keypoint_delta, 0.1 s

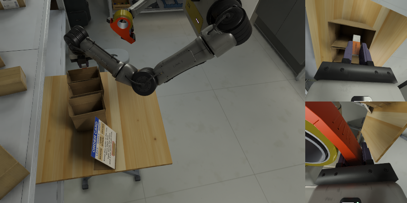R -95 799 1060, 6 5 -100, -46 89 1, 30. L -271 751 771, -5 98 20, 96 -1 29, 21. Base. Camera 1079, 6 80 60, 100 -7 0

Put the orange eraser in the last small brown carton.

R500500500486526501514473500 L488501499480500491520500503 B500500500
